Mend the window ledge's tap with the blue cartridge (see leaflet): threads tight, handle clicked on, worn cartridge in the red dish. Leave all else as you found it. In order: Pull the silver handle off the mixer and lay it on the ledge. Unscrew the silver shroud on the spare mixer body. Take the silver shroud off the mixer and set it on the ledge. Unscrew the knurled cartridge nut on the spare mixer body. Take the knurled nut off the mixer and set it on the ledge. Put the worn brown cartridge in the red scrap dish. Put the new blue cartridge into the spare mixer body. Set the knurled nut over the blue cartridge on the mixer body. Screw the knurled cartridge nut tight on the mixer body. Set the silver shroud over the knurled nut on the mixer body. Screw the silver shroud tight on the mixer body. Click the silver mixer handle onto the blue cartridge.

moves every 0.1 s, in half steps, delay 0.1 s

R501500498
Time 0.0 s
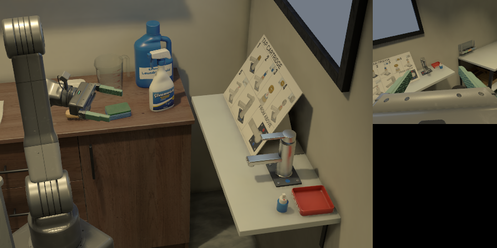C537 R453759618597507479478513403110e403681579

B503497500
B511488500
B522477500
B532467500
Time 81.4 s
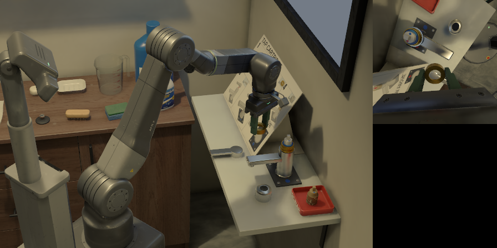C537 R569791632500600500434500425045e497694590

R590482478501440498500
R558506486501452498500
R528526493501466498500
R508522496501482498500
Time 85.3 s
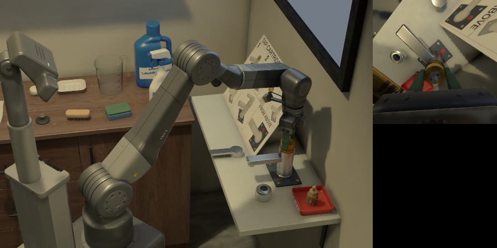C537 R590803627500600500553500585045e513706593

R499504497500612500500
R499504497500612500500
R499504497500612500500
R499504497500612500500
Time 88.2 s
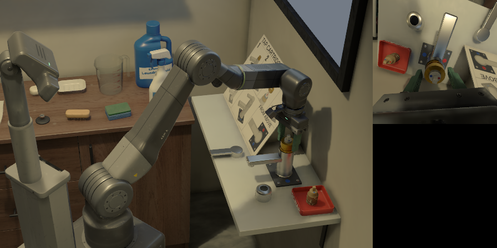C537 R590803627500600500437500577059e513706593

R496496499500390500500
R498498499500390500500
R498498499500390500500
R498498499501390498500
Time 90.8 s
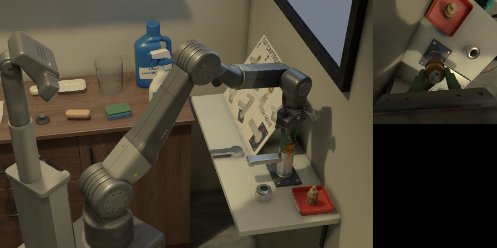C537 R590803627500600500428500431045e513706592

R498498499500608500500
R498498499500608500500
R497498501500608500500
R496498501500608500500
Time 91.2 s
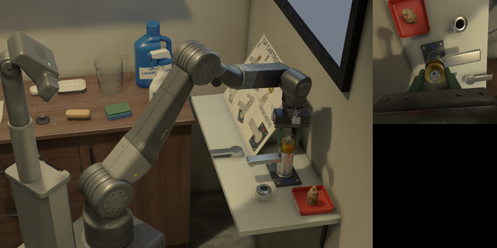C537 R590803627500600500400500504045e513706592

R498498499500606500500
R498498499500606500500
R498498499500608500500
R498498499500608500500
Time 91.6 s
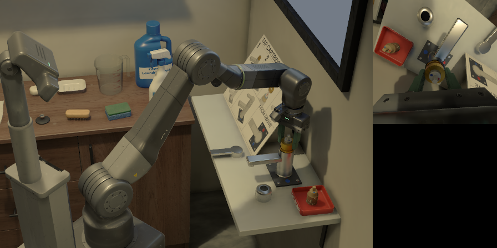C537 R590803627500600500433500574045e512706593

R498498499500608500500
R498498499500608500500
R498498499500608500500
R498498499500606500500
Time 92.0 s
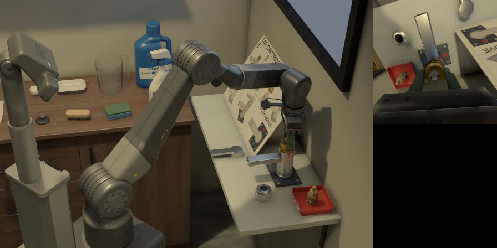C537 R590803627500600500507500600045e512706593

R498498499500606500500
R498498499500608500500
R498498499500608500500
R498498499500608500500
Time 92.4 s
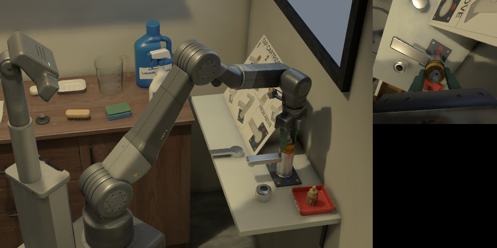C537 R590803627500600500576500565045e513706593

R498498499500608500500
R498498499500608500500
R498498499500602500500
R496498499500578500500
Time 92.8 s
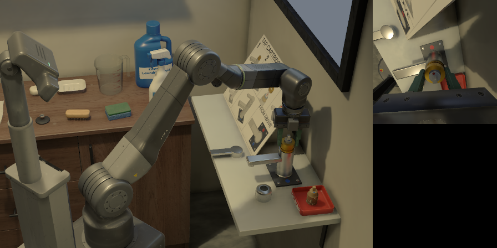C537 R590803627500600500600500491045e513706593

R496498499500550500514
R496498499500524500500
R496498499500508500500
hold
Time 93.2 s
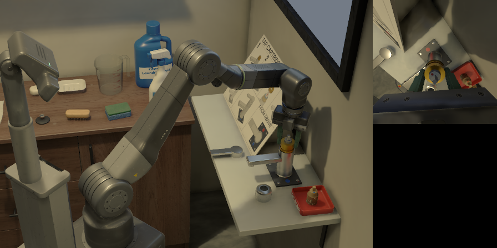C537 R590803627500600500592500460045e513706593

hold
hold
R498498499500492500500
R498498499500454500500
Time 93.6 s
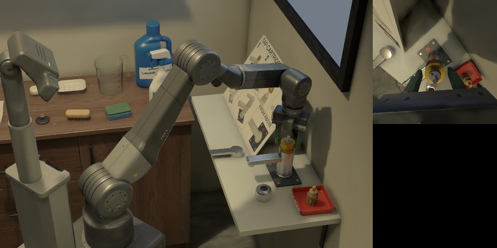C537 R590803627500600500592500461059e513706593

R498498499500414500500
R497498501500394500500
R497498501502392501500
R498498499502390501500
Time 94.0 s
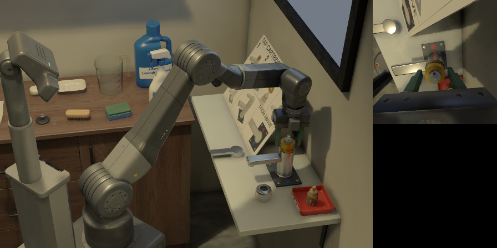C537 R590803628500600500598500522059e513706593

R499498497501390498500
R498498499501390498500
R496498501500390500500
R496498499500390500500
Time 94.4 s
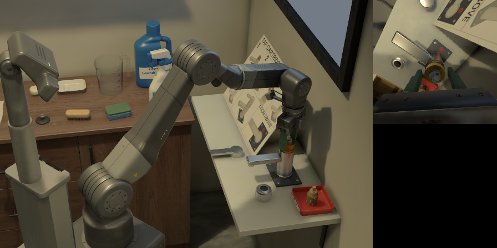C537 R590803627500600500551500586059e513706593

R498498499500390500500
R498498499500392500500
R498500499500392500500
R498498499500390500500
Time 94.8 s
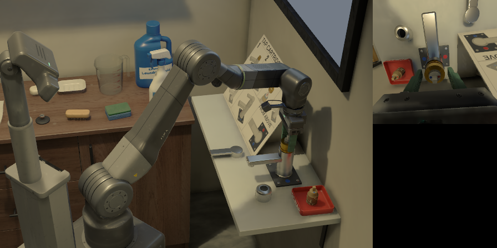C537 R590803627500600500473500596059e513706593

R498498499500390500500
R496498499500390500500
R496498499501390498500
R498498499501390498500
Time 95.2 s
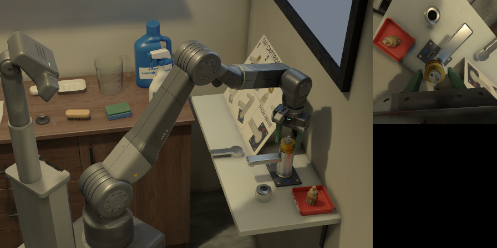C537 R590803627499600500411500546059e513706593

R498498499500390500500
R498498499500390500500
R498498499500390500500
R496498499500392500500
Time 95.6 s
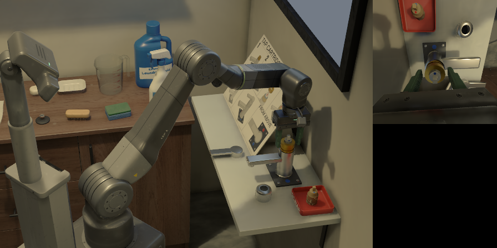C537 R590803627500600500406500466059e513706593

R496498499500392500500
R498498499501390498500
R498498499501396498460
R498498499500432500460
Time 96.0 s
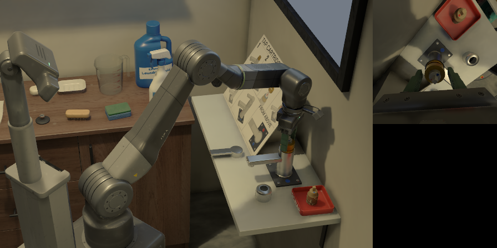C537 R590803627500600500459500409059e513706593

R498498499500470500460
hold
R496498499500500500490
R496498499500500500490
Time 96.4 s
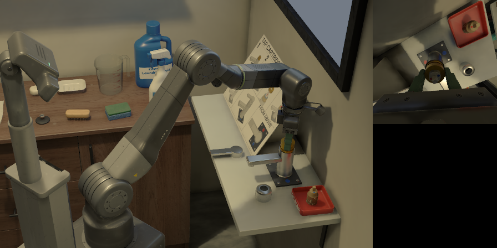C537 R590803627500600500480500402045e513706593

R496498499500500500490
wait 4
R496498499500544500500
R496498499500588500500
R496498499500606500500
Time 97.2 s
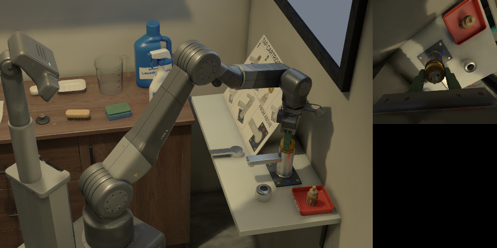C537 R590803627500600500460500408045e513706593

R496498501500608500500
R496498501500608500500
R497498501500608500500
R498498499500608500500
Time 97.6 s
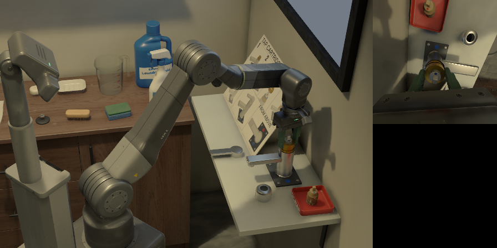C537 R590803627500600500406500465045e513706593

R498498499500608500500
R498498499500608500500
R498498499500608500500
R497498501500608500500
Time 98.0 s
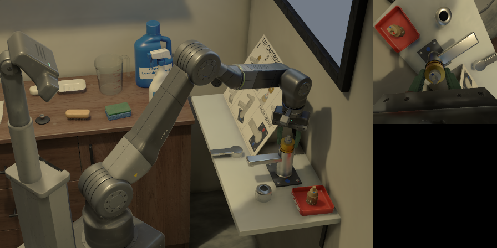C537 R590803627500600500410500543045e513706593

R497498501500606500500
R498498499500606500500
R498498499500608500500
R498498499500608500500
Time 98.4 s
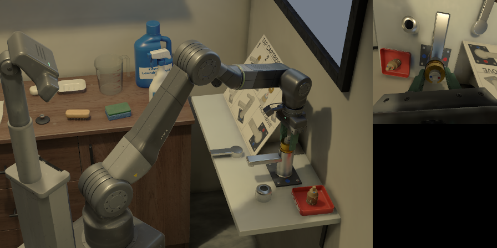C537 R590803627500600500467500594045e513706593

R498498499500608500500
R498498499500608500500
R498498499500608500500
R498498499500606500500
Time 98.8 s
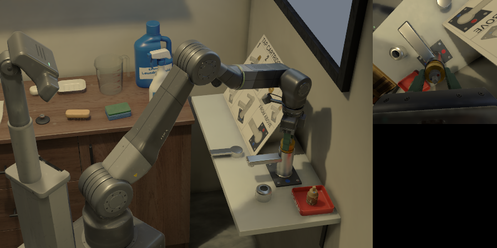C537 R590803627500600500545500589045e513706593

R498498499500606500500
R498498499500608500500
R498498499500608500500
R498498499500608500500
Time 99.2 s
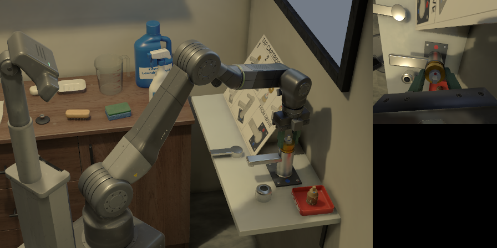C537 R590803627500600500595500530045e513706593

R496498499500602500500
R496498499500578500500
R496498499500550500514
R496498499500526500500
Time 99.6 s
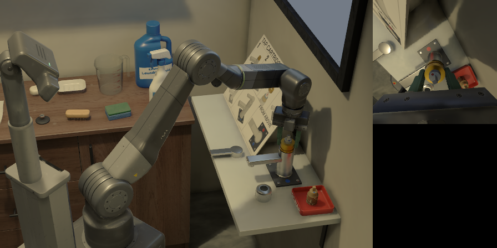C537 R590803627500600500594500467045e513706593

hold
hold
R498498499500492500500
R498498499500454500500
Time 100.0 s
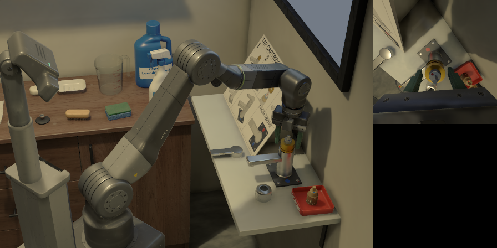C537 R590803627500600500592500460059e513706593

R498500499500414500500
R498498499500394500500
R498498499500390500500
R498498499500390500500
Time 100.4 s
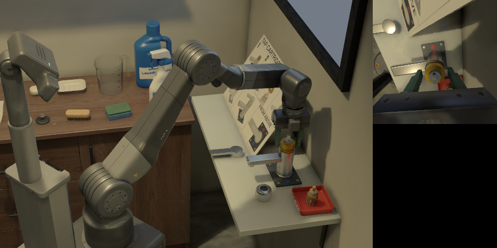C537 R590803627500600500598500522059e513706593

R498498499500390500500
R497498501500390500500
R496498501500390500500
R496498499500390500500
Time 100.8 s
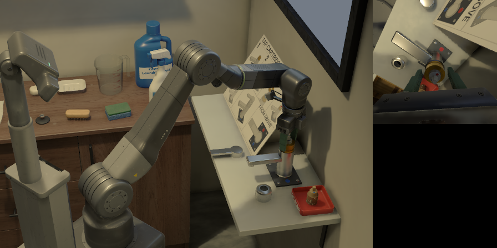C537 R590803628500600500551500586059e513706593

R498498499500390500500
R498498499500392500500
R498498499500392500500
R496498499500390500500
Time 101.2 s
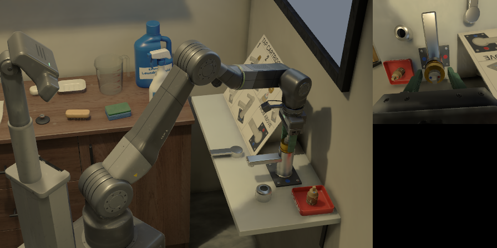C537 R590803627500600500473500596059e513706593

R496498499500390500500
R498498499500390500500
R498498499500390500500
R498498499500390500500
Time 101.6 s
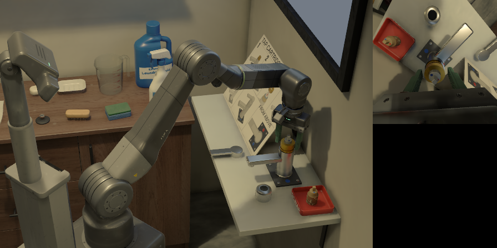C537 R590803627500600500411500546059e513706593

R498498499500390500500
R498498499500390500500
R496498499500390500500
R496498499501392498500
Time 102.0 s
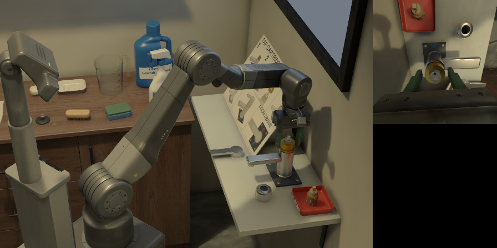C537 R590803627499600500406499466059e513706593

R498498499503392499500
R498498499500390500500
R498500499500396500460
R497498501500432500460
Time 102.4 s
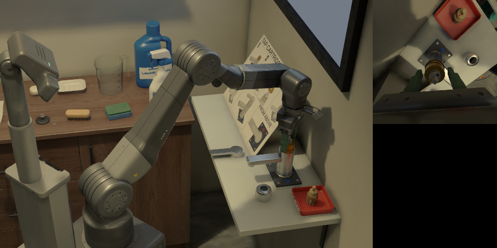C537 R590803627500600500459500409059e513706593

R498498499500472500460
R496498499500492500500
R496498499500498500460
R498498499500500500490
